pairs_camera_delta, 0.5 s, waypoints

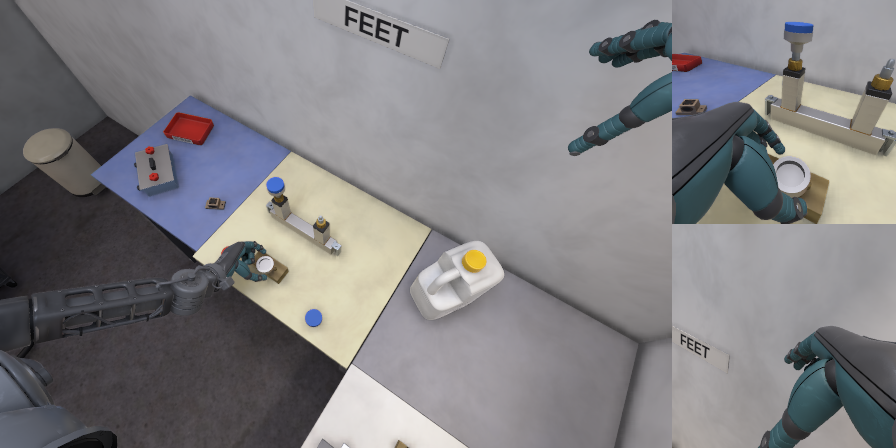R 287 -142 367, -29 0 96, 31 -95 9, 96, tips 15 -12 123, 21 106 124, 4 106 125, -13 107 122. L -195 105 870, 58 31 75, 12 88 -46, 38, tips 15 -10 124, 15 -83 125, 6 -43 74, -10 -40 66. Camera 1675, 0 -47 -89

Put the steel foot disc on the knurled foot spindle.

R: position x=+0 y=+0 z=+0 | L: position x=+3 y=+3 z=+5 grip=-15 thumb thumb_x=+0 thumb_y=-9 thumb_z=+0 index index_x=+0 index_y=+9 index_z=+0 middle middle_x=+0 middle_y=+0 middle_z=+0 ring ring_x=+0 ring_y=+0 ring_z=+0
